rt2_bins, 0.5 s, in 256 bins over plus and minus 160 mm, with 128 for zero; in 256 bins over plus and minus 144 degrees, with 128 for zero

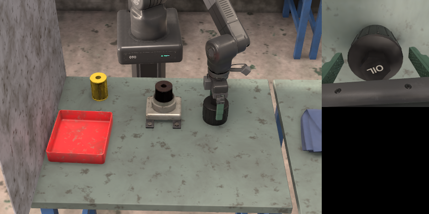R 566 201 58, 0 0 -100, 100 3 0, 110. Camera 1910 -61 1221, -76 4 -65, 6 100 -1

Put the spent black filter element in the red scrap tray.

0 120 88 191 128 128 104 46
